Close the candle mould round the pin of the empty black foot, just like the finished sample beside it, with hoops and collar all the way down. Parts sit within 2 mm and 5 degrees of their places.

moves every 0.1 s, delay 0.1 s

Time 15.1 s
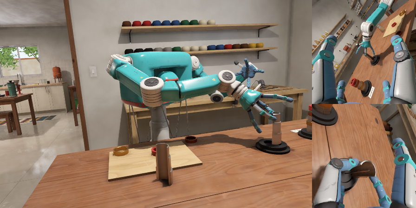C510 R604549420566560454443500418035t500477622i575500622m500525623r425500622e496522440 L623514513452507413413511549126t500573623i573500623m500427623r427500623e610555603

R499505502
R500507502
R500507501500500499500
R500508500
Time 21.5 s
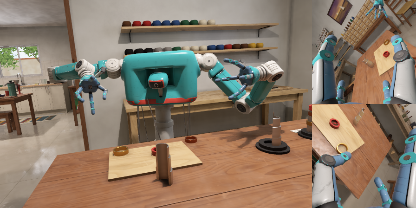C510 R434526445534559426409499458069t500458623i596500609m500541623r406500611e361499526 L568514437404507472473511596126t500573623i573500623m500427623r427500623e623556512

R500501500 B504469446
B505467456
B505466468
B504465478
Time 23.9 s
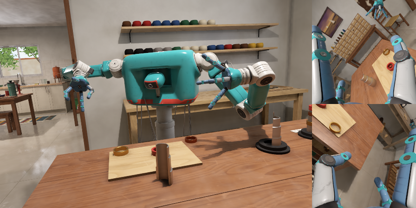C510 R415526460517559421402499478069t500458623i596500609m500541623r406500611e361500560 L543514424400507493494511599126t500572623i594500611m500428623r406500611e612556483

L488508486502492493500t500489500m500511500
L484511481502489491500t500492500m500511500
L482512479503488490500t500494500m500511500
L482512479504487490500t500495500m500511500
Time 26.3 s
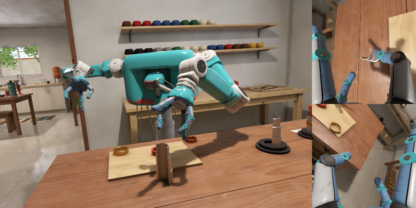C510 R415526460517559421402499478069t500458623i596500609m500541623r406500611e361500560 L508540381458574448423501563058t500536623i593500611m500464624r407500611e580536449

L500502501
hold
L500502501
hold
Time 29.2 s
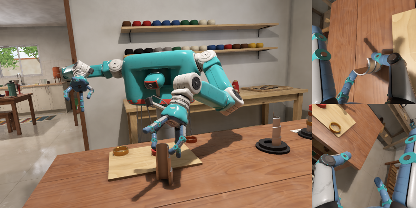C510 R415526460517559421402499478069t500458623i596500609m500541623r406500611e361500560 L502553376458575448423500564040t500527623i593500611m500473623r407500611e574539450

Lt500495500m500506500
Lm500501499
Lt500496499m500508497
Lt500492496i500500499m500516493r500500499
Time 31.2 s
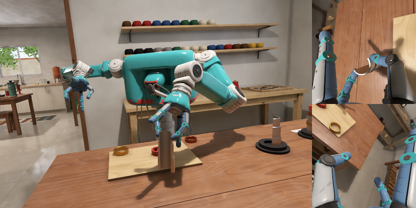C510 R415526460517559421402499478069t500458623i596500609m500541623r406500611e361500560 L508544379463574444417500556034t500524623i583500619m500477623r417500619e578538450

L533501522500482500500e526508509
L534500522500482500500e532499505
L534501522500482500500e534493504
L534501522500482500500e532489504
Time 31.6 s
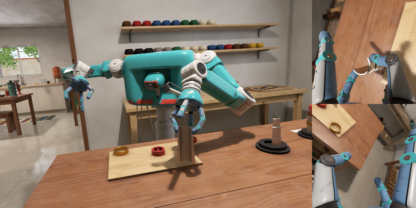C510 R415526460517559421402499478069t500458623i596500609m500541623r406500611e361500560 L523544388478574436405500532034t500524623i583500619m500477623r417500619e591539453

L534502523500481500500e530487503
L534501523500481500500e529485503
L534501522501482500500e527483503
L534501522501482500500e524480502
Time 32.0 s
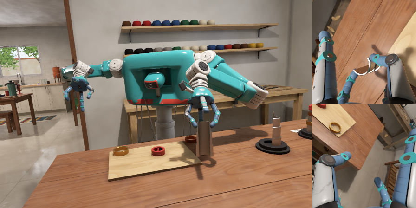C510 R415526460517559421402499478069t500458623i596500609m500541623r406500611e361499560 L538544397497574433400499504034t500524623i583500619m500477623r417500619e604532454

L534501522500481499500e524480502
L533501521500481499500e522479502
L533501521500482500500e521478504
L534501522500482500500e521478505
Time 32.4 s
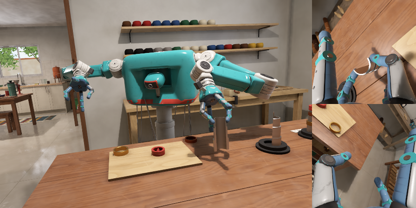C510 R415526460517559421402499478069t500458623i596500609m500541623r406500611e361499560 L554544406515574434403499476034t500524623i583500619m500477623r417500619e615523456

L535501522500481500500e520477506
L534501521500481500500e518476506
L534501521500481500500e518475507
L534501522500481500500e518474508
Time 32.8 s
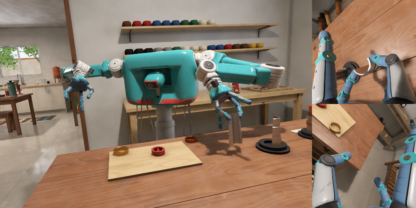C510 R415526460517559421402499478069t500458623i596500609m500541623r406500611e361499560 L567544414531574440412499453034t500524623i583500619m500477623r417500619e621516458

L534501521500482500500e517474510
L535501519500482500500e517472512
L536502515500482500500e515470513
L535503511500483500500e512471513
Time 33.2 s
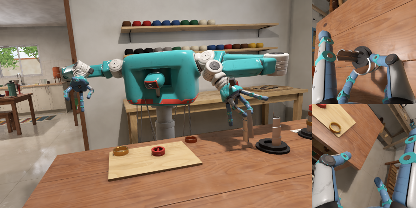C510 R415526460517559421402499478069t500458623i596500609m500541623r406500611e361500560 L583545423546573450428498431034t500524623i583500619m500477623r417500619e629504463

L528503504500487500500e509481511
L520503498501492500500e506491508
L510502497501496500500e502495503
hold
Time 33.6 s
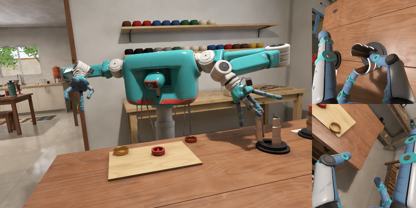C510 R415526460517559421402499478069t500458623i596500609m500541623r406500611e361500560 L595546424554574460441499419034t500524623i583500619m500477623r417500619e634495468

hold
hold
L505502497501500502500
L509503494502501504500
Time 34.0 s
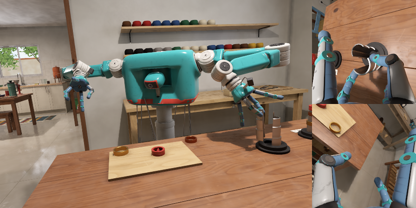C510 R415526460517559421402499478069t500458623i596500609m500541623r406500611e361499560 L595546423553575460441499419034t500524623i583500619m500477623r417500619e635494468

L511503494502501504500
L510503494502501504500
L508502494
L506501496
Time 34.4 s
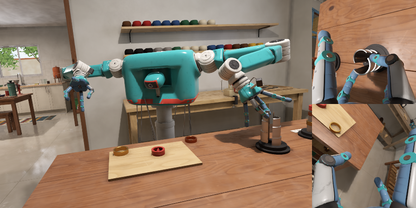C510 R415526460517559421402499478069t500458623i596500609m500541623r406500611e361499560 L600547420549578462440498420034t500524623i584500618m500477623r416500618e637490472

L503501499
hold
hold
hold
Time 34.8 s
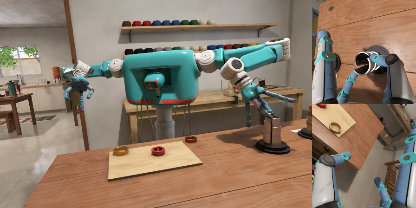C510 R415526460517559421402499478069t500458623i596500609m500541623r406500611e361499560 L600547420549578462440498420034t500524623i584500618m500477623r416500618e637489473

L501504500
L502506500
L502508500
L501508500i501500499m500519492r499500499
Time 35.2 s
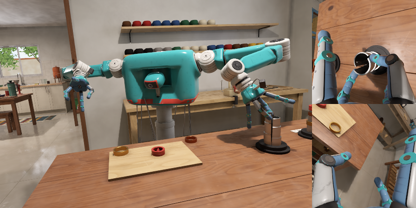C510 R415526460517559421402499478069t500458623i596500609m500541623r406500611e361499560 L601549420549578462440498420034t500524623i584500618m500477623r416500618e637490473

L500508501
L500507501
L500505501
hold
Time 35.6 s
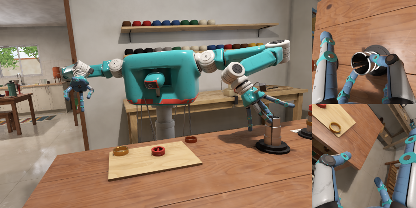C510 R415526460517559421402499478069t500458623i596500609m500541623r406500611e361499560 L601551419549578461440498420034t500524623i581500620m500476623r419500620e637491472

hold
Lt500493497i502500499m500510497r498500499
Lt500501500i501500500m500501500r499500500
Lt500502500m500499500
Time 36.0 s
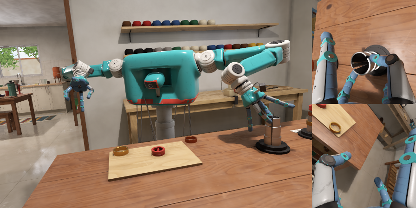C510 R415526460517559421402499478069t500458623i596500609m500541623r406500611e361499560 L601551420549578461440498420035t500525623i581500620m500476623r419500620e637491472

Lt500503500m500497500
Lt500503500m500496500
Lt500507500i504500497m500491500r496500497
Lt500515500i509500494m500484500r491500494
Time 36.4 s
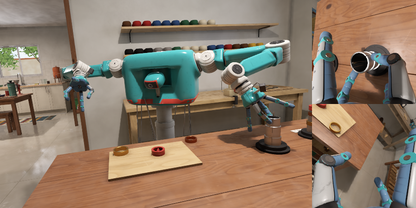C510 R415526460517559421402499478069t500458623i596500609m500541623r406500611e361499560 L601551420549578462440498420042t500528623i581500620m500473623r419500620e637491472

Lt500515500m500484500
Li509500493r491500493
Li506500495r494500495
hold
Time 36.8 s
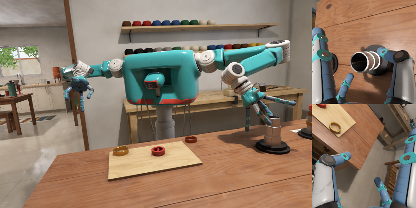C510 R415526460517559421402499478069t500458623i596500609m500541623r406500611e361499560 L601551420549578462440498420073t500544623i590500614m500457623r410500614e637491472

Li503500498r497500498
L498498502500501500500i504500497r496500497
L494493505500503500500
L485488507501506501500i504500497r496500497
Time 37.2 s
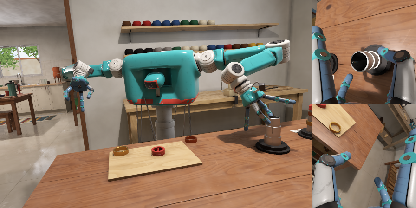C510 R415526460517559421402499478069t500458623i596500609m500541623r406500611e361499560 L600550420548578461438498421074t500544623i593500611m500456623r407500611e637491472

L474486509503511503500i503500497r497500497
L463488508504514504500
L457494505504516504500
L453501502505517504500
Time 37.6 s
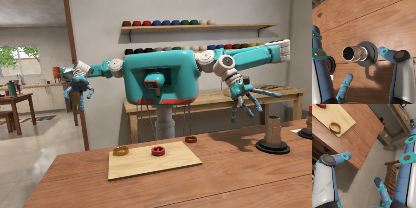C510 R415526460517559421402499478069t500458623i596500609m500541623r406500611e361499560 L584544424536582456424499435074t500544623i596500609m500456623r404500609e634492468

L452505500505517504500
L452507500505517504500
L453507500506517503500
L453507499506517503500
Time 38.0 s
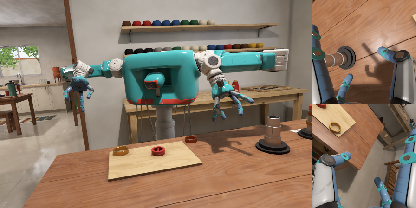C510 R415526460517559421402499478069t500458623i596500609m500541623r406500611e361499560 L563546424520588456410499457074t500544623i596500608m500456623r404500608e624502457

L453507499505517503500
L452507499506518502500
L452507499506517502500
L451507499506517502500
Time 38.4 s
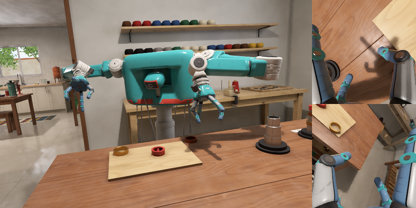C510 R415526460517559421402499478069t500458623i596500609m500541623r406500611e361499560 L541549423507592461402499482074t500544623i596500608m500456623r404500608e610508448

L453507499506517501500
L453507499506517501500
L452507499506517501500
L452507500506517500500
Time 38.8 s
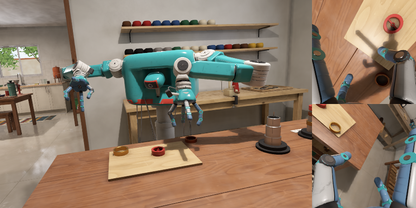C510 R415526460517559421402499478069t500458623i596500609m500541623r406500611e361499560 L520552423497595470400499508074t500544623i596500608m500456623r404500608e593512442

L452507499506517499500
L452507499506518499500
L451507499506518499500
L451507499506517499500
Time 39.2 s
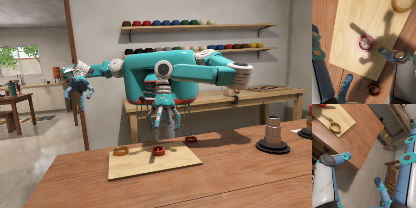C510 R415526460517559421402499479069t500458623i596500609m500541623r406500611e361499560 L499555423493598480406500534074t500544623i596500608m500456623r404500608e574512438

L451507499505517498500
L452507500505517498500
L452507500505517498500
L454509499504517497500
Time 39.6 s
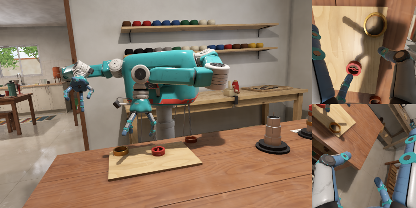C510 R415526460517559421402499479069t500458623i596500609m500541623r406500611e361499560 L480557423493599489416500554074t500544623i596500608m500456623r404500608e558511439

L456511499504516497500
L465513499503512498500
L480514500501508499500
L492511500500504500500
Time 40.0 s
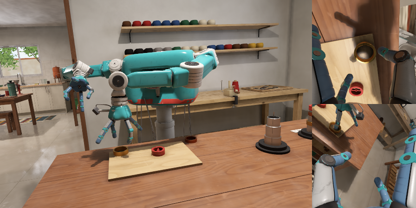C510 R414526460517559421402499479069t500458623i596500609m500541623r406500611e361499560 L463562423496600496429500570074t500544623i596500608m500456623r404500608e536508446

L498506500500501500500
hold
hold
hold
hold
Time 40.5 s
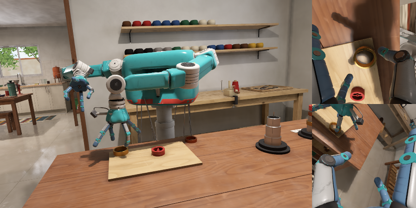C510 R415526460517559421402499478069t500458623i596500609m500541623r406500611e361499560 L462563423496600496430500572074t500544623i596500608m500456623r404500608e532509448

L500507501
L500512501
L500516502499500499500
L500517501
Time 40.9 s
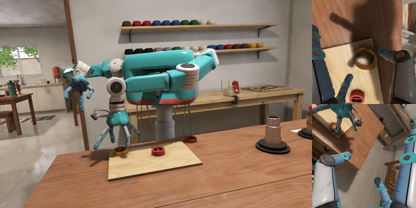C510 R415526460517559421402499478069t500458623i596500609m500541623r406500611e361499560 L461567423497600496430501572074t500544623i596500608m500456623r404500608e532511449

L500515501
L500511502
L501507501
hold
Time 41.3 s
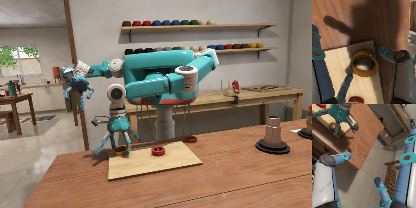C510 R415526460517559421402499478069t500458623i596500609m500541623r406500611e361499560 L461572423497600496430501572074t500544623i596500608m500456623r404500608e531512450

hold
hold
L500499501
hold
L500499501
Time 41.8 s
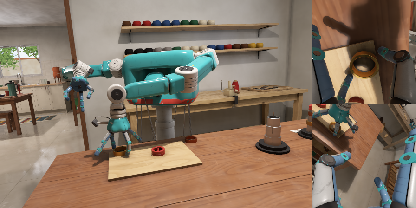C510 R415526460517559421402499478069t500458623i596500609m500541623r406500611e361499560 L461572423497600496430501572074t500544623i596500608m500456623r404500608e531513450

hold
hold
hold
Lt500495500m500505500
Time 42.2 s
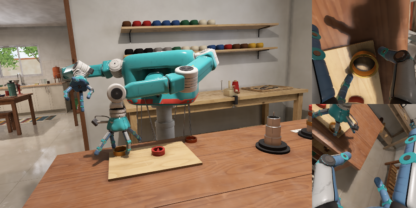C510 R415526460517559421402499478069t500458623i596500609m500541623r406500611e361499560 L461571423497600496430501572074t500544623i596500608m500456623r404500608e531512450

hold
Lt500495500
Lt500495500m500505500
Lt500495500m500505500
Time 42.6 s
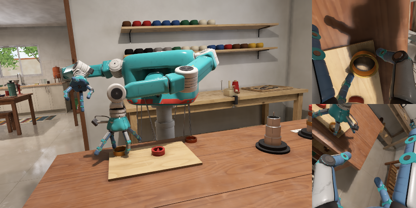C510 R415526460517559421402499478069t500458623i596500609m500541623r406500611e361499560 L461571423497600496430501572065t500539623i596500608m500460623r404500608e531512450

Lt500495500m500505500
Lt500495500m500506500
Lt500495500m500501500
Lt500495500
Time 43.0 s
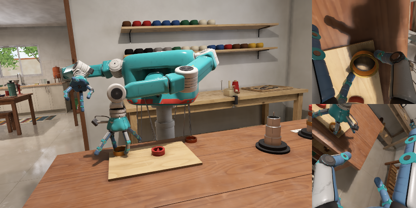C510 R415526460517559421402499478069t500458623i596500609m500541623r406500611e361499560 L461571423497600496430501572055t500534623i596500608m500465624r404500608e531512450

Lt500497499m500506498
Lt500494498i497500503m500514496r503500503
Lt500490496i495500504m500521493r505500504
L500499501t500489496i495500504m500519494r505500504
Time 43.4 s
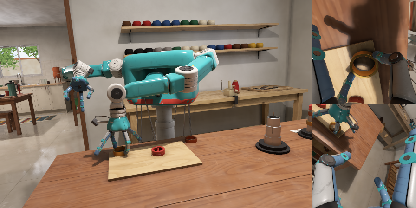C510 R415526460517559421402499478069t500458623i596500609m500541623r406500611e361499560 L461572423497600496430501572053t500532623i596500609m500466623r404500609e531512450

L500495501t500488496i495500504m500518495r505500504
L501490500i495500504r505500504
L501486500i495500504r505500504
L500484501i494500504r506500504
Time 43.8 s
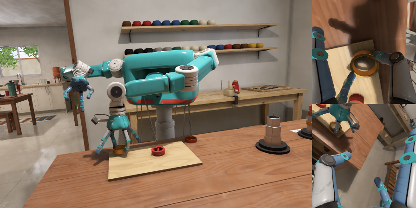C510 R415526460517559421402499478069t500458623i596500609m500541623r406500611e361499560 L462568423497600496430501572052t500532623i589500614m500467623r411500614e532510449

L500485501i494500504r506500504
L500490501i494500504r506500504
L500496501i494500503r506500503
hold
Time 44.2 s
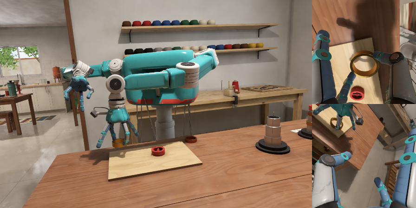C510 R415526460517559421402499478069t500458623i596500609m500541623r406500611e361499560 L461563423497600496430501572052t500532623i584500618m500467623r416500618e532508448

hold
Li496500502r504500502
L505500500
L512499500
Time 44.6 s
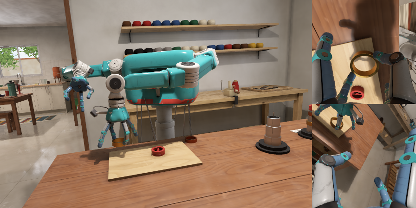C510 R415526460517559421402499478069t500458623i596500609m500541623r406500611e361499560 L462563423497600496430501572052t500532623i578500621m500467623r422500621e533508447

L522497500
L534494500e537506485
L544491499
L551491499
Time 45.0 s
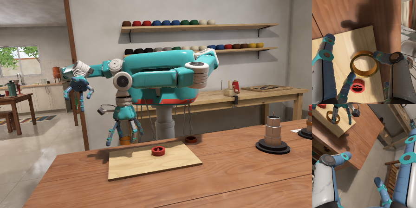C510 R414526460517559421402499478069t500458623i596500609m500541623r406500611e361500560 L470561423497600495430501572052t500532623i576500622m500467623r424500622e543509443

L554490499
L554490499
L554490499
L554490499
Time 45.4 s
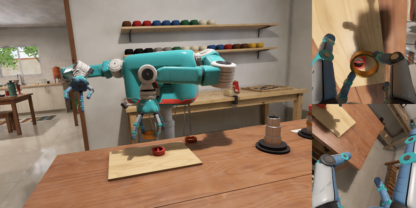C510 R415526460517559421402499478069t500458623i596500609m500541623r406500611e361499560 L496556421497600495430501572052t500532623i576500622m500467623r424500622e572509438

L554490499501500499500
L553490499
L553490499
L555490499501500500500
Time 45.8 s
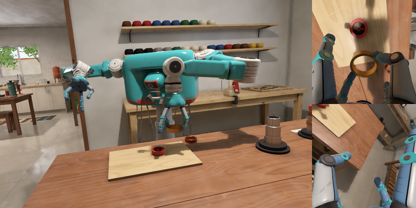C510 R415526460517559421402499478069t500458623i596500609m500541623r406500611e361499560 L520551420497600496430501572052t500532623i576500622m500467623r424500622e595505441

L554490499
L553490499
L553490499
L553490499
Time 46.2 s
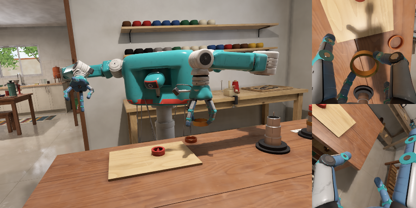C510 R415526460517559421402499478069t500458623i596500609m500541623r406500611e361499560 L544546419497600497430500572052t500532623i576500622m500467623r424500622e615499450

L554490499
L554491500501500500500
L553491499
L553490499
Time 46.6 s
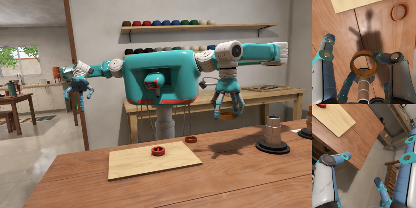C510 R415526460517559421402499478069t500458623i596500609m500541623r406500611e361499560 L567542419497600498430499572052t500532623i576500622m500467623r424500622e630490463

L554490499
L555491499
L552495499
L546503499
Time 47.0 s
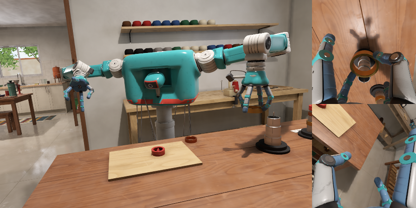C510 R415526460517559421402499478069t500458623i596500609m500541623r406500611e361499560 L591537418497600498430499572052t500532623i576500622m500467623r424500622e638480477

L534510499
L518515500501500500500
L507514500
hold
